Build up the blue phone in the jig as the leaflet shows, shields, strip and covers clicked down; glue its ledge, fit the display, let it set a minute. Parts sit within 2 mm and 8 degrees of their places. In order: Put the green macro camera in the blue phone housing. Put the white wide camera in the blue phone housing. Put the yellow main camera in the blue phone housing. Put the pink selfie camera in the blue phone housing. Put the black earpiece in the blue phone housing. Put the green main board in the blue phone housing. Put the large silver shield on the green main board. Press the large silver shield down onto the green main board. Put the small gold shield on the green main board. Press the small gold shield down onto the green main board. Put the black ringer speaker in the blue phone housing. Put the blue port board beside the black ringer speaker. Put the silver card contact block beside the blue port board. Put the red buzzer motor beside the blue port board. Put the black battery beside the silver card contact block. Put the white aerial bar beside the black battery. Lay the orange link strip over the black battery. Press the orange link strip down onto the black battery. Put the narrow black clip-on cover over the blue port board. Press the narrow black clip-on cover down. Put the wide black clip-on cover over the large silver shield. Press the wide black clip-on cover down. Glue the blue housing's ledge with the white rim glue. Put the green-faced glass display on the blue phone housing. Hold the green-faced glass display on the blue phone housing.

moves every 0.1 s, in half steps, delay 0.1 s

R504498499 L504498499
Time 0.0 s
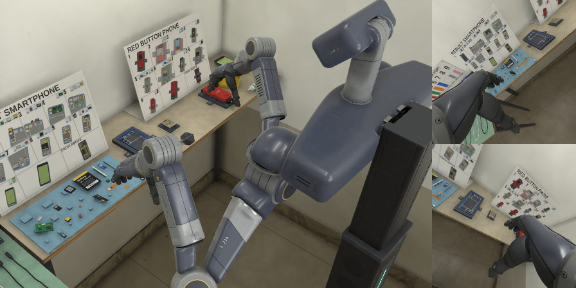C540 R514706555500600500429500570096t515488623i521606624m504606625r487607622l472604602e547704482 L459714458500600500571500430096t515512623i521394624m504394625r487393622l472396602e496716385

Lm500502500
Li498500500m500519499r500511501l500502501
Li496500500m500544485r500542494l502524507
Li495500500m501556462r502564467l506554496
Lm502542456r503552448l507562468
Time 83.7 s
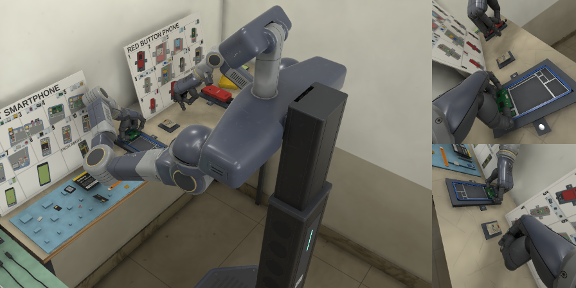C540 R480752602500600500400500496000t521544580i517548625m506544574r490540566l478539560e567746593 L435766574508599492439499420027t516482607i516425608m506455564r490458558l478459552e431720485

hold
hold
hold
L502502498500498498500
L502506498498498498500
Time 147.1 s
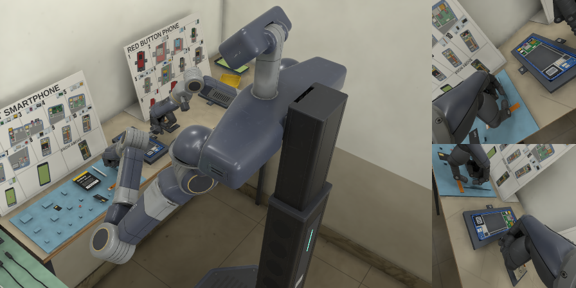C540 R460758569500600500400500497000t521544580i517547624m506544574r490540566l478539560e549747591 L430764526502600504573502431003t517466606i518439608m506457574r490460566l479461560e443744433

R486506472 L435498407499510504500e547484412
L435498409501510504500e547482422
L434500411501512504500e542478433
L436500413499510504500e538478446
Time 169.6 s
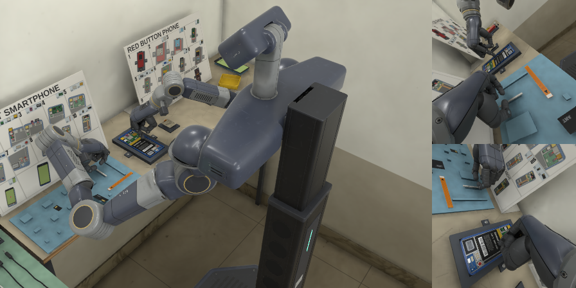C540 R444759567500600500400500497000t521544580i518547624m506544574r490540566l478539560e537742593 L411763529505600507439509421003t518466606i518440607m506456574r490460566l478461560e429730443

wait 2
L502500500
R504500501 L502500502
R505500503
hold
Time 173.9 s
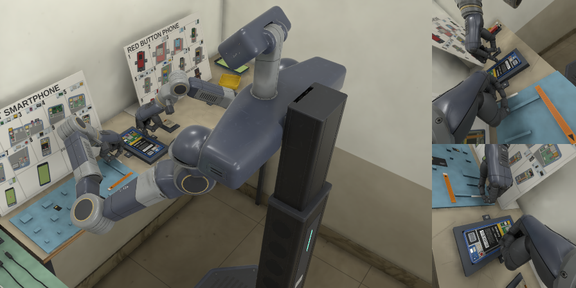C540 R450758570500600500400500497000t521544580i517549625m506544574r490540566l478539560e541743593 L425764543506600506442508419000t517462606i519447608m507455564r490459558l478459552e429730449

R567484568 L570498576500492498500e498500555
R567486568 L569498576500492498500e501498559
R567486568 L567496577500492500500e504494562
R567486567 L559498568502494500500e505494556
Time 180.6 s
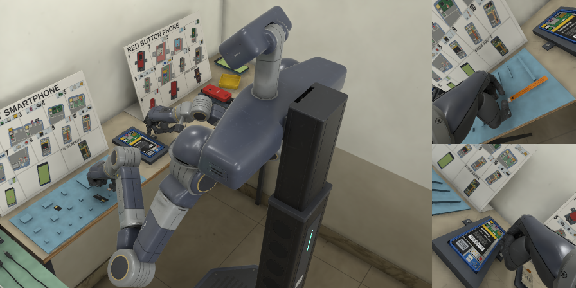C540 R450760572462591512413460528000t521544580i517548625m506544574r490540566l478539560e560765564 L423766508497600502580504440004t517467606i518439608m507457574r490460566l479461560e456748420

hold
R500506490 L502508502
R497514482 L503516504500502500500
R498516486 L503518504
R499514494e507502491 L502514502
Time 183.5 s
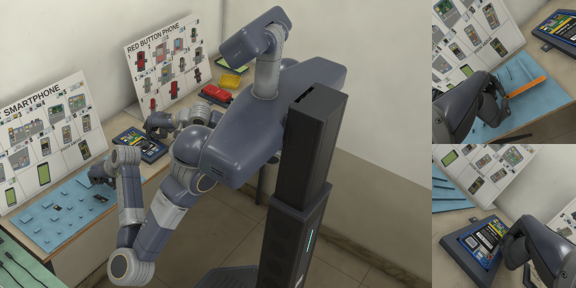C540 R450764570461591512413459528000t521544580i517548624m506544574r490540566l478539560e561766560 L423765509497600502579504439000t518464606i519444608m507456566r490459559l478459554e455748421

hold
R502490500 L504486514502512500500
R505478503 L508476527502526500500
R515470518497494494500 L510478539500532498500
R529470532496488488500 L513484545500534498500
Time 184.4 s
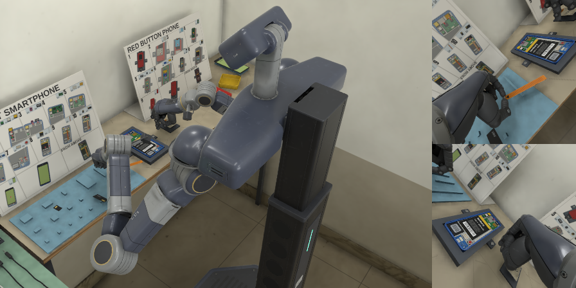C540 R459757580473596506406472519000t521544580i517547624m506544574r490540566l478539560e562760576 L426761522500600504554503416000t518464606i519444608m507456566r490459559l478459554e444741426

R568480572498478472500 L514500550502534498500
R563480569498478472500 L512498551502534498500
R553484556497482478500e516452550 L512498549502536498500
R538488539498488484500 L512500549502536498500
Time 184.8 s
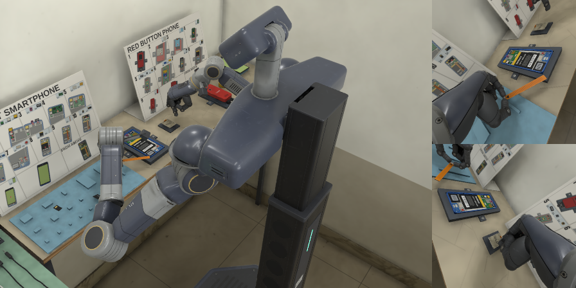C540 R474753596492600502400492502000t521544580i517547624m506544574r490540566l478539560e567749590 L429761534503600504529503404000t518464606i519444608m507456566r490459559l478459554e437737434

R521494519499494492500 L514500550502534498500
R507498505 L514498548502534498500
L512498549502534498500
L512498551502534498500
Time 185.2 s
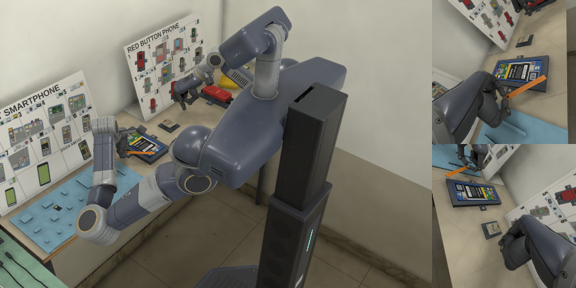C540 R480752602499600500400499496000t521544580i517547624m506544574r490540566l478539560e569744594 L431761545506600503503503400000t518464606i519444608m507456566r490459559l478459554e432734444

L514500550500534498500e483476559
L512500549500534498500e485476561
L512498549502534498500e492480564
L514498550502536498500e496482567
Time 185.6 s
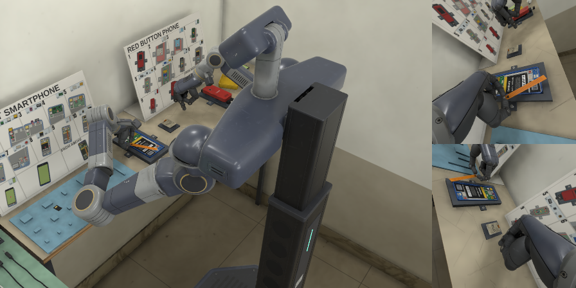C540 R480752602499600500400499496000t521544580i517547624m506544574r490540566l478539560e569744594 L434761558509600500474503404000t518464606i519444608m507456566r490459559l478459554e428728460

L512500551502536498500
L512504549502534498500
L511508543502530500500
L511512535500526500500
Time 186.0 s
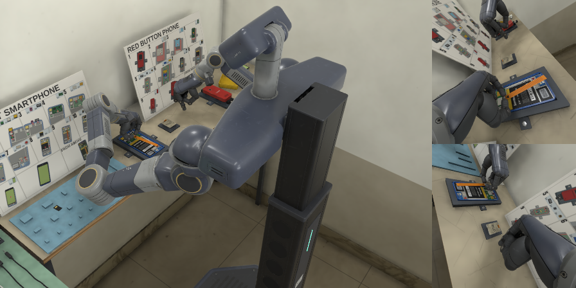C540 R480752602499600500400499496000t521544580i517547624m506544574r490540566l478539560e569744594 L436761568510599499452504412000t518464606i519444608m507456566r490459559l478459554e428725472

L507512519500516500500
L503512506
L500512498
L499510496
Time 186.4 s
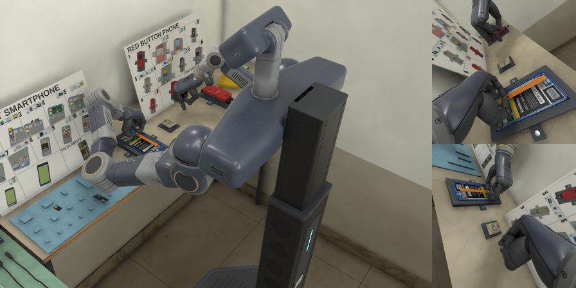C540 R480752602499600500400499496000t521544580i517547624m506544574r490540566l478539560e569744594 L438764573510599497441504419000t518464606i519444608m507456566r490459559l478459554e430724481

hold
L502500498
hold
hold
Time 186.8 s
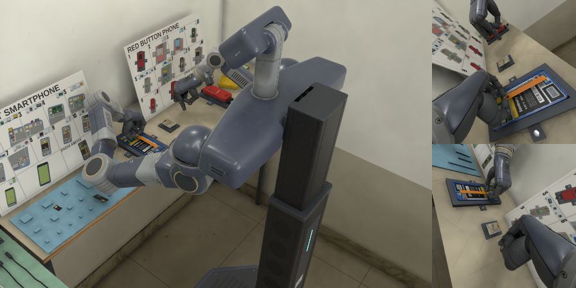C540 R480752602499600500400499496000t521544580i517547624m506544574r490540566l478539560e569744594 L437765573510599498441504419000t518464606i519444608m507456566r490459559l478459554e430724480

hold
hold
L499498496
R499498496
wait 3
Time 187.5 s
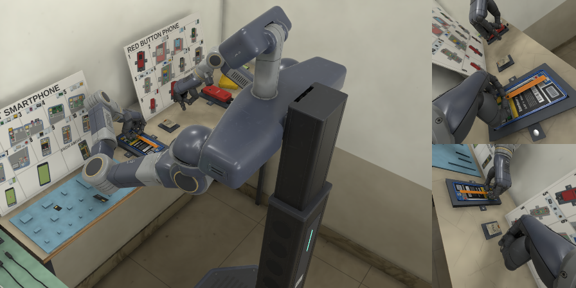C540 R480752601499600500400499496000t521544580i517547624m506544574r490540566l478539560e568744594 L437765573510599498441504419000t518464606i519444608m507456566r490459559l478459554e430725480

L502508498500502500500
L502516498
L502512498
Lt501497498i500502499
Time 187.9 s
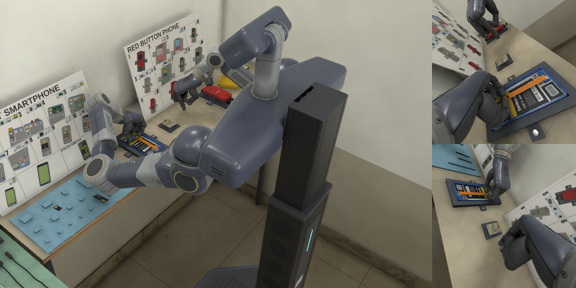C540 R480752601499600500400499496000t521544580i517547624m506544574r490540566l478539560e568744594 L437768573510599497441504420000t518464606i519444608m507456566r490459559l478459554e431725480

Lt500499500i500501500
Lt500501500i500499500
Lt500503500i500498500
Lt500505502i500496500
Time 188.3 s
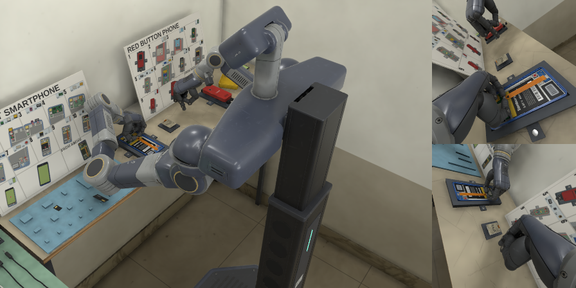C540 R480752601499600500400499496000t521544580i517547624m506544574r490540566l478539560e568744594 L437768573510599498441504420000t518465606i519443608m507456566r490459559l478459554e431725480

Lt500502500i499495500m500501503r500500502l500500502
Li499497500m500501505r500502503l500501504
Lm500500506r500502503
Lt500502500i500498500m499500505r500502503l501502503
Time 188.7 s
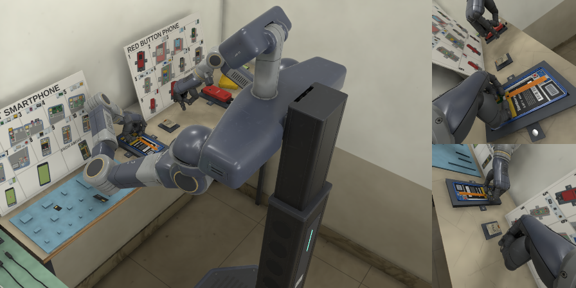C540 R480752601499600500400499496000t521544580i517547624m506544574r490540566l478539560e568744594 L437768573510599497441504420005t518467607i518439608m507457571r490460562l478460557e431725480

L500490498t500502500i500498500r500500502l501501502
R499498494 L499480496t500504500i500496500r500500502
R485502480500502502500 L495468491499494504500t499511500i498489499l500500501e489480492
R468506462499504506500 L483464484496486511500t498516504i497482504r500500502l500500501
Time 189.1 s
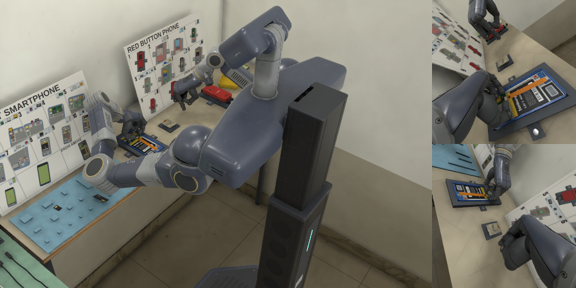C540 R479752601499600500400499497000t521544580i517547624m506544574r490540566l478539560e568744594 L437765572510599497441504419009t518470606i518436608m506456574r490461564l479461559e431725480

R451510443500506510500 L467472473492482515500t496517511i497479514r500499501
R439514431502508512500 L458482464493480517500t497517514r500499501
R433516423502510514500 L460490466492482515500t497511510
R431516422500510514500e460520480 L468496475494488511500t500506505i500498502
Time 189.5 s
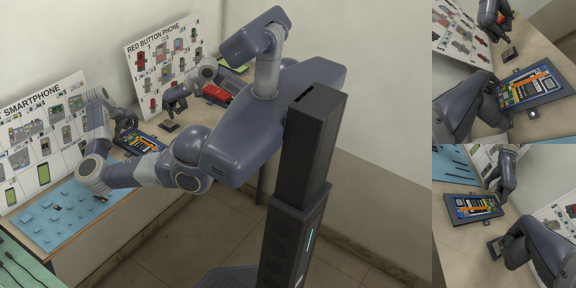C540 R467755588492600500400492502000t521544580i517547624m506544574r490540566l478539560e563748591 L429760566499600493453493412042t514491619i515413621m506456574r491460565l479461560e427720475

R433516423500508514500e459516482 L484498486497494507500t499500501
R436516429500508514500 Lt500499500
R450512441502508512500 L502500498t501500500
R465508457501506508500 Lt501501500
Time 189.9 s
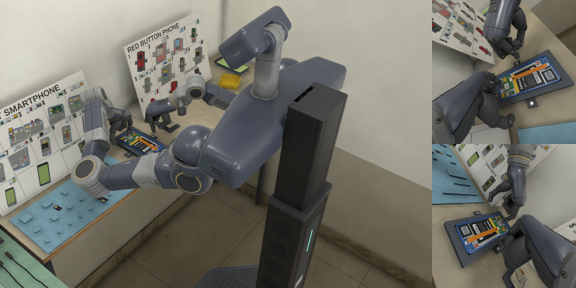C540 R452758573482598501402482508000t521544580i517547624m506544574r490540566l478539560e554752586 L426760564495599491457490410044t514493621i515411622m506456574r490460566l479461560e426719472

R482504478501502506500
Lt499501500
R502498500
hold
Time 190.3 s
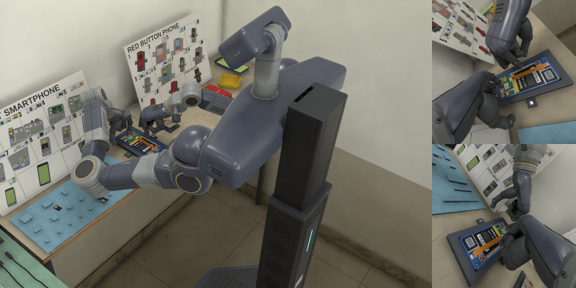C540 R449759569479598502403479510000t521544580i517547624m506544574r490540566l478539560e550754584 L426760564496599491457490410046t514495621i515411622m506456574r490460566l479461560e426719472

hold
hold
R502500500
R502500502
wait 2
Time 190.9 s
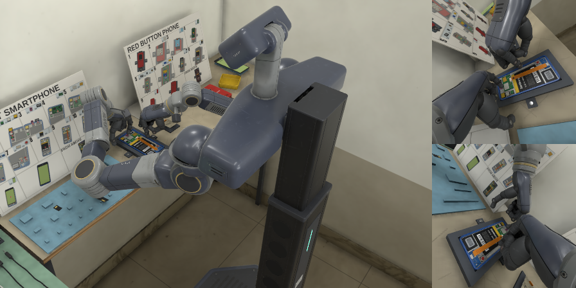C540 R449759569479598502403479510000t521544580i517547624m506544574r490540566l478539560e550754584 L426760564496599491457490410046t513495621i515411622m506456574r490460566l479461560e426719472

hold
L502506498
R501500496 L502514498
R502508488 L502518498
R501516480 L502514500
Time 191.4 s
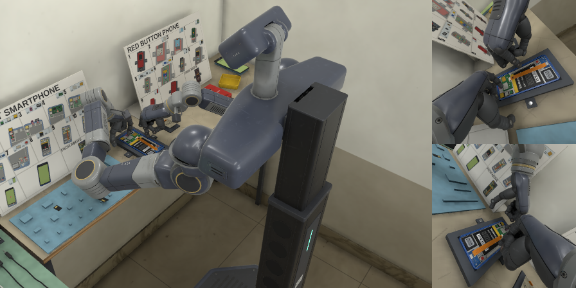C540 R449760569479598502403479510000t521544580i517547624m506544574r490540566l478539560e550754583 L426762564496599491457490410046t513495621i515411622m506456574r490460566l479461560e426721472

R501516484 L502514500
R501512494 L502516500
R502508500 L500524498e502504500
R500506500 L499532496
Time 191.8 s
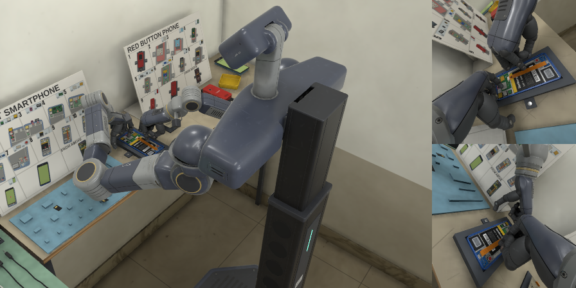C540 R449762566479598502403479510000t521544580i517547624m506544574r490540566l478539560e551756581 L426764564496600492457491410045t513495622i515413622m506456574r490460566l479461560e427722472

R498504500 L499536494i501497501
R498504500 L497540494
R498508502 L497542494i501495502
R498512502 Lt501500500
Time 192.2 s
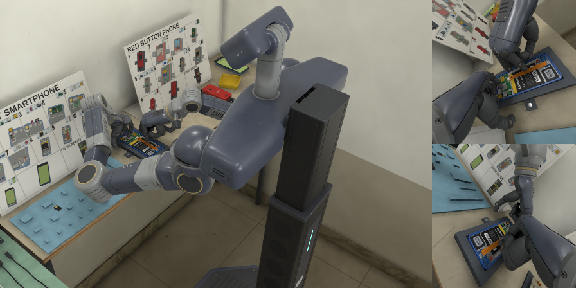C540 R449764566479598502403479510000t521544580i517547624m506544574r490540566l478539560e552756580 L426764565497600496457495410044t514495621i515415620m506456574r490460566l479461560e427723471

R498516502 L499542492i501493503
R498522502i500502501
Li501492503
L499540494i501492503
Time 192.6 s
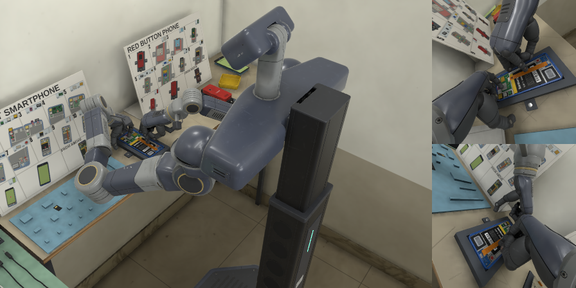C540 R449764566477597502403477510000t521544580i517546624m506544574r490540566l478539560e552757580 L426764565497600497457496410044t514495622i515415621m506456574r490460566l479461560e427723470

R498512502 L499530494i501491503
R498504502i499502501 L499518494
R498500502499500496500e492492513 L499508496i501491502
R498496502i499503501 L502498498i501491501
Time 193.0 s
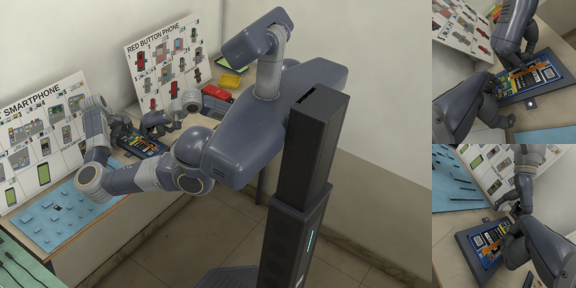C540 R449764566478598502403478510000t521544580i517547624m506544574r490540566l478539560e552757580 L426764564497600496457495410045t514495622i515413623m506456574r490460566l479461560e427723470

L504498499
Li500494499
Ri500499500
R504498497 Li499498498
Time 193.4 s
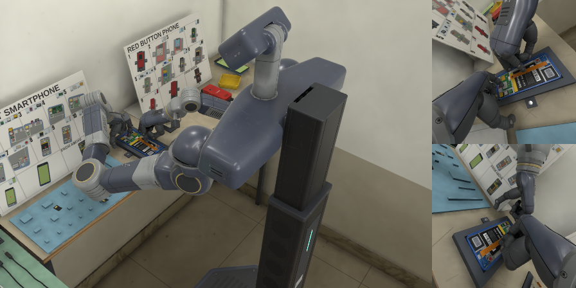C540 R448764566479598502403479510000t521544580i517550625m506544574r490540566l478539560e551756582 L426763564496600492457491410048t515495622i516407625m506456574r490460566l479461560e426721471

Li499500498
Li500502498
Lt501500500i500503499
L499498496t500499499i500507496
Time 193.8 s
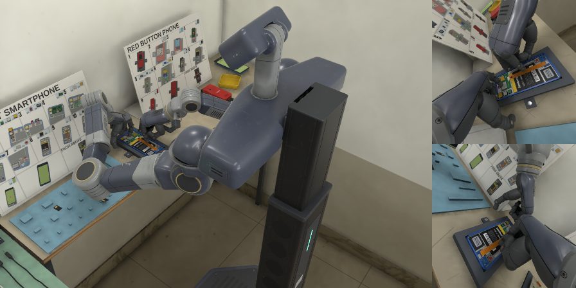C540 R449763566479598502403479510000t521544580i517548625m506544574r490540566l478539560e551756582 L426763564496599491457490410048t515495622i515407622m506456574r490460566l479461560e426721472

R502490498 L495488483t501494493i501515485
R504478499 L486478464502500500500t501489485i501514486
R514474514500498498500 L476480437504502497500t501488486i501511490e491500445
R530478534499496494500 L467490416504504497500t501490491i501510498e495508428
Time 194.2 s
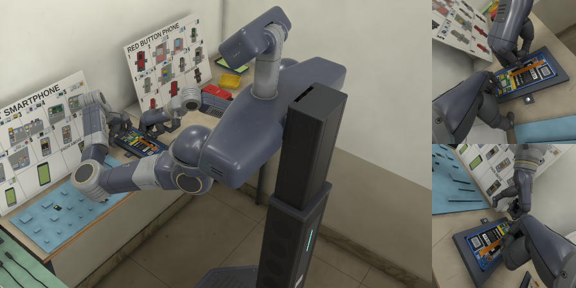C540 R449761566479598502403479510000t521544580i517548625m506544574r490540566l478539560e550755583 L424761560496600491457490410034t516488615i516422610m506456574r490460566l479461560e425721468

R549480557500494490500 L463496407504504497500t501491497i502512500e500512423
R564482573500492488500 L463498407504502497500t501489500i501511501
R571482580500490486500 L461500407504502497500i501505500
R571484580500490486500 L461500407504504497500i500503500
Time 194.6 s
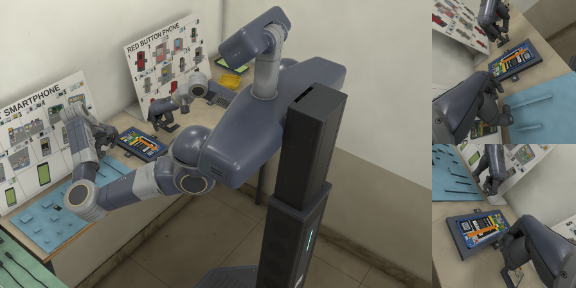C540 R459757578486599501401486506000t521544580i517548625m506544574r490540566l478539560e557752587 L416760541497600495455494411015t517476606i518435608m506457574r490460566l479461560e425723451

R569484580500492486500e539470528 L457500407502504498500t500497500e513506439
R567484577498492486500e537468531 L455500408502504498500t499504499i500504499l500500499e514500445
R556486564498492488500 L452500410504502497500t500502500i500501500l501500500e513498451
R542488546500494490500 L450500413504502497500t500501499i500501499l501500500
